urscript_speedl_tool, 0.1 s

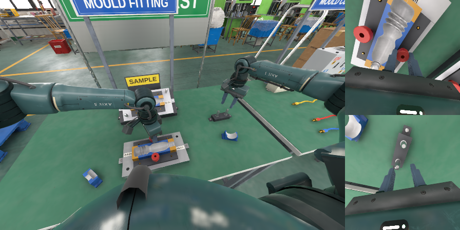R 297 403 478, 0 100 1, -70 -1 71, 39. L -86 432 284, 1 100 0, -53 1 85, 27. Base. Head -14 46. Camera 498, 0 72 70, 100 0 0

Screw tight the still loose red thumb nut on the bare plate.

speedl(in_tool([0.000, 0.000, 0.000, 0.00, 0.00, 0.00]), a=5) # right
rq_move(165) # right
speedl(in_tool([0.000, 0.000, 0.000, 0.00, 0.00, 0.00]), a=5) # left
rq_move(157) # left
set_base([0.000, 0.000, 0.00])
set_head([0.00, 0.00])
